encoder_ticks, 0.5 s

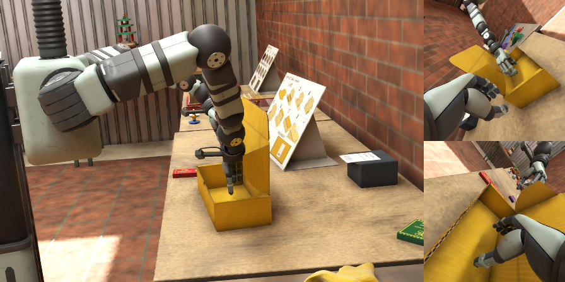R joints 111 9 34 100 -1 0 -70, 469 24 59, 1 3 -100, 34 94 3, 71, tips 12 -1 105, 18 82 106, 4 83 106, -11 83 102. L joints 103 56 51 81 11 -53 -116, 521 230 132, 6 -37 -93, -12 92 -37, 26, tips 13 -20 104, 18 -59 106, 3 -59 105, -11 -60 102. Torso joints 743. Base. Camera 56 -1273 537, 26 93 -25, 95 -29 -7
3314,2155,2434,3190,2033,2048,1255,71,12,-1,105,18,82,106,4,83,106,-11,83,102,3218,2680,2629,2972,2172,1446,729,26,13,-20,104,18,-59,106,3,-59,105,-11,-60,102,743,0,0,2048

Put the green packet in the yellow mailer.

3328,2163,2438,3212,2039,2062,1272,74,12,-4,105,18,83,105,4,83,106,-11,83,102,3238,2670,2613,2973,2189,1457,723,27,12,-20,105,18,-59,106,3,-59,105,-11,-61,102,743,0,0,2048
